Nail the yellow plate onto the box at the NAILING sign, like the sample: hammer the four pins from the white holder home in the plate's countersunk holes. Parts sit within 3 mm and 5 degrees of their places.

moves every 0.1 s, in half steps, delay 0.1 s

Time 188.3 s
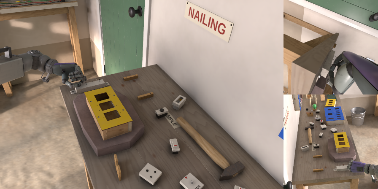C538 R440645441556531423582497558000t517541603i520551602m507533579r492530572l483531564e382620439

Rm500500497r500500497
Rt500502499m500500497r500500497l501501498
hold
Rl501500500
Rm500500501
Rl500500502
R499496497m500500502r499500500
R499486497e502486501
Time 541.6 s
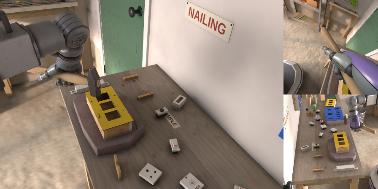C538 R442610383487592463472533590000t578585582i522533567m505531571r489530571l474532561e441557360

R503494507501506498500
R506492516503514499500
R510490525504524498500
R514488530507530497500
R515486536507534497500
R515486536506534499500
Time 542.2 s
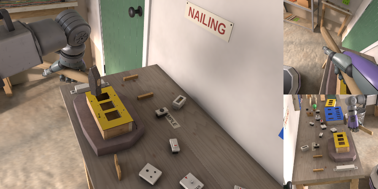C538 R443609388482593467485530594000t578585582i522533567m505531571r489530571l474532561e442557361

R512488529506528499500
R508492520506520499500
R503494509504512498500
R501512503
R501596498
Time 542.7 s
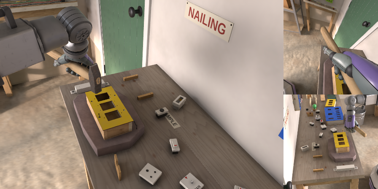C538 R446608395475594476505526596000t578585582i522533567m505531571r489530571l474532561e442556363

R499658497
R499548497
R499386497
R499352494l500500498
R497446493498500496500
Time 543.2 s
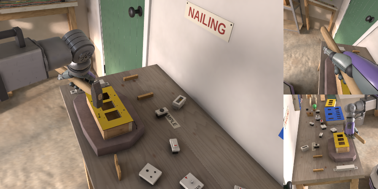C538 R446616396475594477506526596000t578585582i522533567m505531571r489530571l474532562e442563363

R501586498
R500658500
R501550498
R499384497
R501350496
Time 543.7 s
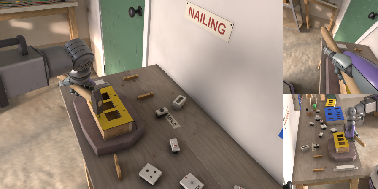C538 R446626396475594476506527596000t578585582i522533567m505531572r489530572l474532561e442571363

R496428495
hold
hold
R501496498
hold
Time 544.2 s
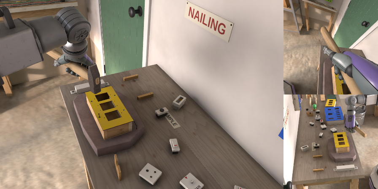C538 R446608395476594476506526596000t578585582i522533567m505531571r489530571l474532561e442556362

hold
hold
R500496500497498498500
R500498500494498498500
hold
R499514497496500499500
